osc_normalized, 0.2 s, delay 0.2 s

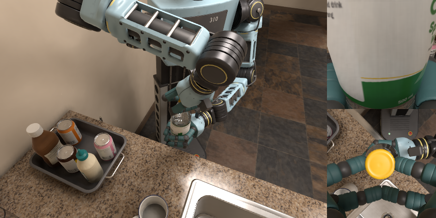R 391 -205 1233, -43 -1 -90, 0 100 -1, 23, tips 19 -21 110, 19 19 107, -19 5 102, -19 -5 102. L 387 -247 1086, 19 -98 1, -98 -19 0, 6, tips 19 9 131, 19 -13 129, -19 -12 128, -19 9 128. Camera 696 -393 1608, -62 25 -74, 38 93 0

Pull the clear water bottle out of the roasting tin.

[-0.002, 0.002, 0.000, 0.001, -0.002, 0.066, 0.86, 0.000, 0.003, -0.009, 0.000, 0.003, 0.009, 0.000, 0.000, 0.000, 0.000, 0.000, 0.000, 0.000, 0.000, 0.000, 0.000, 0.000, 0.000, 1.00, 0.000, 0.000, 0.000, 0.000, 0.000, 0.000, 0.000, 0.000, 0.000, 0.000, 0.000, 0.000]
